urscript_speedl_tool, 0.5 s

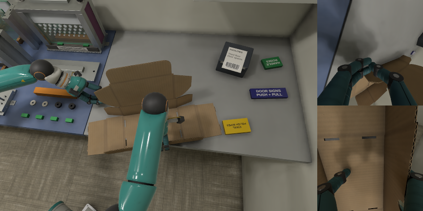R -47 703 205, 1 100 -7, 13 -7 -99, 91, tips 0 -54 145, 12 53 147, -12 53 147. L -293 678 358, 65 76 -11, 75 -60 28, 0, tips 0 5 145, 12 -5 146, -12 -4 146. Base. Camera 1505, -8 90 42, 100 8 0

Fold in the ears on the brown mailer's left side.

speedl(in_tool([0.000, -0.004, 0.002, 0.00, 0.00, 0.00]), a=5) # right
rq_move(116) # right
set_thumb([0.000, 0.007, -0.001]) # right
set_index([0.000, -0.006, -0.001]) # right
set_middle([0.000, -0.008, -0.001]) # right
speedl(in_tool([-0.106, 0.003, 0.071, -0.13, 0.05, -0.15]), a=5) # left
rq_move(254) # left
set_thumb([0.000, 0.000, 0.000]) # left
set_index([0.000, 0.000, 0.000]) # left
set_middle([0.000, 0.000, 0.000]) # left
set_base([0.000, 0.000, 0.000])
